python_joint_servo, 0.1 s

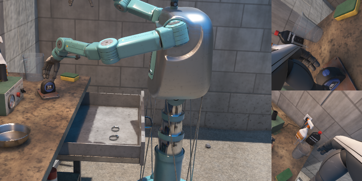R joints 105 30 -53 86 65 -109 44, 534 -190 599, 0 0 -100, 100 0 0, 96, tips 15 -12 123, 21 106 124, 4 106 125. L joints 77 11 -75 54 60 -50 -9, 660 53 245, 20 17 -96, -66 75 0, 52, tips 15 -14 124, 21 -80 125, 4 -80 126. Torso joints 385. Camera 214 1714 799, 0 -94 -34, -100 -2 5
right.servo_j([1.827, 0.530, -0.932, 1.506, 1.126, -1.904, 0.771])
right.gripper.move(0.096)
right.move_thumb(0.015, -0.012, 0.123)
right.move_index(0.021, 0.106, 0.124)
right.move_middle(0.004, 0.106, 0.125)
left.servo_j([1.335, 0.186, -1.312, 0.934, 1.046, -0.872, -0.164])
left.gripper.move(0.052)
left.move_thumb(0.015, -0.014, 0.124)
left.move_index(0.021, -0.080, 0.125)
left.move_middle(0.004, -0.080, 0.126)
torso.move(0.385)

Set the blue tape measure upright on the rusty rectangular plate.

left.servo_j([1.358, 0.307, -1.325, 1.206, 1.001, -0.975, -0.004])
left.gripper.move(0.056)
left.move_thumb(0.015, -0.012, 0.124)
left.move_index(0.021, -0.082, 0.125)
left.move_middle(0.004, -0.082, 0.126)
